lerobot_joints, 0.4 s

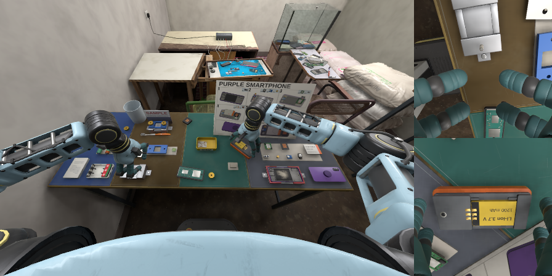R joints 65 42 -80 96 71 -84 8, 476 -175 41, 0 0 -100, 71 71 0, 112, tips 19 -66 131, 19 66 131, -19 66 131, -19 -66 131. L joints 42 75 -55 133 74 -89 -135, 348 262 101, 0 0 -100, 99 -17 0, 26, tips 19 21 109, 19 -21 109, -19 -20 109, -19 21 109. Torso joints 677. Base. Head 0 55. Camera 125 1 593, 57 0 -82, 0 -100 0
{"right_j1.pos": 64.7, "right_j2.pos": 42.4, "right_j3.pos": -80.5, "right_j4.pos": 96.1, "right_j5.pos": 70.8, "right_j6.pos": -84.2, "right_j7.pos": 7.9, "right_grip.pos": 100, "right_thumb_x.pos": 18.6, "right_thumb_y.pos": -66.1, "right_thumb_z.pos": 131.2, "right_index_x.pos": 18.6, "right_index_y.pos": 66.1, "right_index_z.pos": 131.0, "right_middle_x.pos": -18.6, "right_middle_y.pos": 66.4, "right_middle_z.pos": 131.1, "right_ring_x.pos": -18.6, "right_ring_y.pos": -66.3, "right_ring_z.pos": 131.1, "left_j1.pos": 42.2, "left_j2.pos": 74.7, "left_j3.pos": -54.6, "left_j4.pos": 132.9, "left_j5.pos": 73.8, "left_j6.pos": -89.1, "left_j7.pos": -135.2, "left_grip.pos": 24, "left_thumb_x.pos": 18.6, "left_thumb_y.pos": 21.2, "left_thumb_z.pos": 109.1, "left_index_x.pos": 18.6, "left_index_y.pos": -21.3, "left_index_z.pos": 109.2, "left_middle_x.pos": -18.6, "left_middle_y.pos": -20.4, "left_middle_z.pos": 108.7, "left_ring_x.pos": -18.6, "left_ring_y.pos": 20.9, "left_ring_z.pos": 109.0, "t1.pos": 677.0, "forward.pos": 0.0, "left.pos": 0.0, "turn_left.pos": 0.0, "pan.pos": 0.0, "tilt.pos": 54.9}

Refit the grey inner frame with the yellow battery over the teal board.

{"right_j1.pos": 63.3, "right_j2.pos": 41.8, "right_j3.pos": -81.1, "right_j4.pos": 94.7, "right_j5.pos": 69.5, "right_j6.pos": -82.5, "right_j7.pos": 7.6, "right_grip.pos": 100, "right_thumb_x.pos": 18.6, "right_thumb_y.pos": -66.0, "right_thumb_z.pos": 131.3, "right_index_x.pos": 18.6, "right_index_y.pos": 65.7, "right_index_z.pos": 130.8, "right_middle_x.pos": -18.6, "right_middle_y.pos": 65.6, "right_middle_z.pos": 131.1, "right_ring_x.pos": -18.6, "right_ring_y.pos": -65.6, "right_ring_z.pos": 130.8, "left_j1.pos": 42.2, "left_j2.pos": 74.8, "left_j3.pos": -54.6, "left_j4.pos": 132.9, "left_j5.pos": 73.8, "left_j6.pos": -89.0, "left_j7.pos": -135.2, "left_grip.pos": 23, "left_thumb_x.pos": 18.6, "left_thumb_y.pos": 21.2, "left_thumb_z.pos": 109.1, "left_index_x.pos": 18.6, "left_index_y.pos": -21.2, "left_index_z.pos": 109.2, "left_middle_x.pos": -18.6, "left_middle_y.pos": -20.2, "left_middle_z.pos": 108.6, "left_ring_x.pos": -18.6, "left_ring_y.pos": 20.4, "left_ring_z.pos": 108.3, "t1.pos": 677.0, "forward.pos": -0.1, "left.pos": 0.1, "turn_left.pos": 0.0, "pan.pos": 0.0, "tilt.pos": 55.0}
